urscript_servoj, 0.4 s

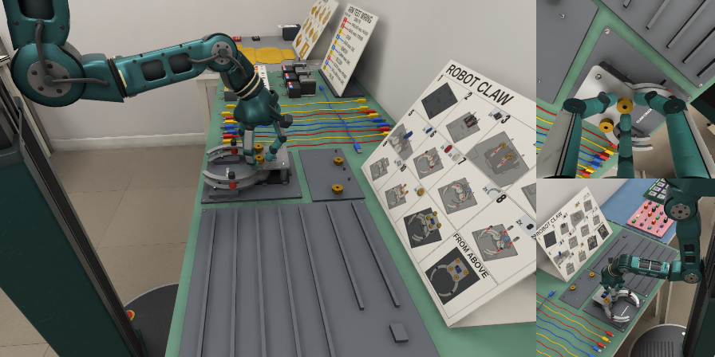R joints 6 -19 115 -12 -58 -161, 327 -48 67, -1 0 -100, -92 39 1, 30, tips 0 -23 153, 20 12 152, -20 12 152. Torso joints 811. Base. Camera 17 -581 446, 43 69 -58, 84 -54 -2
servoj([0.1112, -0.3349, 2.0096, -0.2159, -1.0162, -2.8042])
rq_move(203)
set_thumb([0.000, -0.023, 0.153])
set_index([0.020, 0.012, 0.152])
set_middle([-0.020, 0.012, 0.152])
set_torso([0.811])
set_base([0.000, 0.000, 0.0000])

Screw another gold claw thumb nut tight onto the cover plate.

servoj([0.1478, -0.3405, 2.0155, -0.1167, -0.9867, -2.9623])
rq_move(244)
set_thumb([0.000, -0.011, 0.149])
set_index([0.007, 0.005, 0.147])
set_middle([-0.008, 0.005, 0.147])
set_base([0.000, 0.000, -0.0003])
